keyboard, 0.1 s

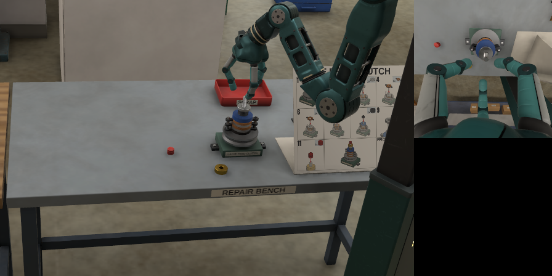R 191 882 1692, 0 100 0, 96 0 -29, 50, tips 0 -33 152, 29 17 152, -29 17 152. Base. Camera 1087, 5 53 85, 100 -9 0

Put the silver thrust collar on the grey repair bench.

> d1 f9 w3
